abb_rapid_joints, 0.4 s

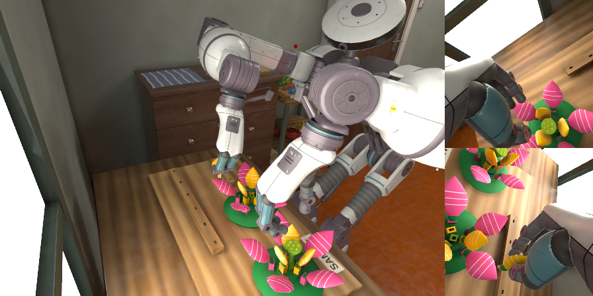R joints 146 19 -99 98 90 -71 10, 730 100 192, 12 -40 -91, 45 84 -31, 7, tips 22 41 153, 34 69 154, 9 68 155. L joints 151 64 -99 98 94 -87 32, 724 390 246, -34 1 -94, -94 3 34, 40, tips 21 -28 153, 34 -88 154, 9 -88 154. Torso joints 292. Base. Camera 1037 692 633, -40 -76 -50, -89 46 2
T_ROB_R: MoveAbsJ [146.2,19.3,-98.8,97.6,90.0,-70.7,10.0], vmax, fine, tool0;
T_ROB_R: g_MoveTo 7.4;
T_ROB_R: Set_thumb [21.7,41.0,153.4];
T_ROB_R: Set_index [34.1,69.4,154.5];
T_ROB_R: Set_middle [8.9,68.3,155.1];
T_ROB_L: MoveAbsJ [151.0,64.3,-99.3,98.3,93.8,-87.1,31.7], vmax, fine, tool0;
T_ROB_L: g_MoveTo 40.1;
T_ROB_L: Set_thumb [20.9,-27.5,153.2];
T_ROB_L: Set_index [33.9,-87.8,154.4];
T_ROB_L: Set_middle [9.3,-88.2,154.3];
Set_torso [291.5];
Set_base [0.0,0.0,0.0];

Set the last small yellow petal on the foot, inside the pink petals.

T_ROB_R: MoveAbsJ [142.7,22.5,-91.6,102.7,99.7,-67.8,-24.0], vmax, fine, tool0;
T_ROB_R: g_MoveTo 4.2;
T_ROB_R: Set_thumb [21.7,43.3,152.8];
T_ROB_R: Set_index [33.8,68.1,154.2];
T_ROB_R: Set_middle [8.7,66.4,153.8];
T_ROB_L: MoveAbsJ [151.1,64.3,-99.3,98.3,93.8,-87.2,31.6], vmax, fine, tool0;
T_ROB_L: Set_thumb [21.0,-27.6,153.2];
T_ROB_L: Set_middle [9.2,-88.3,154.2];
Set_base [0.0,0.1,0.0];
